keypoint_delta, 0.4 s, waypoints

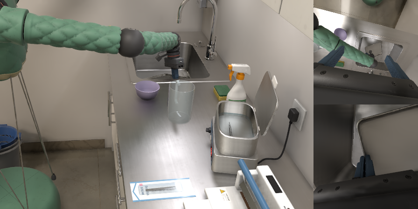R 151 950 1855, 15 96 -24, -54 28 79, 3. L -95 450 1746, 0 100 0, -16 0 99, 110. Camera 1797, 3 51 86, 100 -5 0

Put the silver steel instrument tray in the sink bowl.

R516548503490507524493502517 L500500500499500500499501500
